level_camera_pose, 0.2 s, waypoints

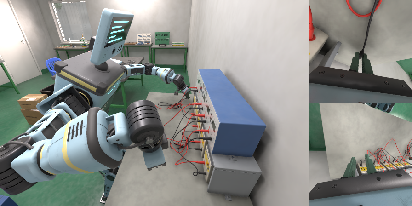R -10 379 302, 8 94 33, -26 -30 92, 28. L 281 603 1119, 47 86 21, -43 2 90, 11. Base. Camera 1444, -1 51 86, 100 3 0
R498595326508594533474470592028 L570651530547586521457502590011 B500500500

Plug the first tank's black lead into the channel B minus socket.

R498595326509594532475471592028 L568637527547586522454502589000
